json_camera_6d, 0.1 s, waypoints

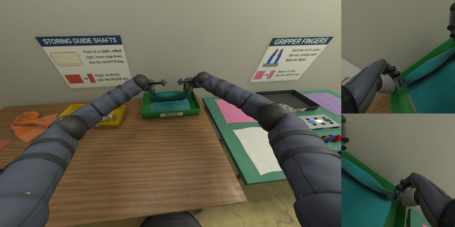R 102 -148 754, -9 52 85, -16 -85 50, 0, tips 17 44 122, 21 57 126, 4 53 124, -13 51 122, -28 52 109. L -116 -133 737, 4 51 86, 4 86 -51, 0, tips 16 -45 122, 21 -58 125, 4 -55 124, -13 -52 122, -28 -54 110. Base. Head 0 44. Camera 1369, 0 -72 -69
{"right": {"position": [0.102, -0.148, 0.754], "rotation": [-0.982, 0.090, -0.164, -0.161, -0.852, 0.499], "gripper": 0.000, "thumb": [0.017, 0.044, 0.122], "index": [0.021, 0.057, 0.126], "middle": [0.004, 0.053, 0.124], "ring": [-0.013, 0.051, 0.122], "little": [-0.028, 0.052, 0.109]}, "left": {"position": [-0.116, -0.133, 0.737], "rotation": [0.998, -0.052, -0.018, 0.036, 0.861, -0.508], "gripper": 0.000, "thumb": [0.016, -0.045, 0.122], "index": [0.021, -0.058, 0.125], "middle": [0.004, -0.055, 0.124], "ring": [-0.013, -0.052, 0.122], "little": [-0.028, -0.054, 0.110]}, "base": [0.000, 0.000, 0.000], "head": [0.000, 0.767]}

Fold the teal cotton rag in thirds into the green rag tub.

{"right": {"position": [0.105, -0.107, 0.745], "rotation": [-0.984, 0.085, -0.160, -0.154, -0.854, 0.496], "gripper": 0.000, "thumb": [0.017, 0.055, 0.118], "index": [0.020, 0.046, 0.122], "middle": [0.005, 0.052, 0.124], "ring": [-0.013, 0.052, 0.122], "little": [-0.028, 0.052, 0.109]}, "left": {"position": [-0.113, -0.092, 0.729], "rotation": [0.999, -0.051, -0.018, 0.035, 0.864, -0.503], "gripper": 0.000, "thumb": [0.017, -0.053, 0.118], "index": [0.020, -0.050, 0.123], "middle": [0.004, -0.052, 0.123], "ring": [-0.013, -0.052, 0.122], "little": [-0.028, -0.054, 0.110]}, "base": [0.000, 0.000, 0.001], "head": [-0.002, 0.768]}
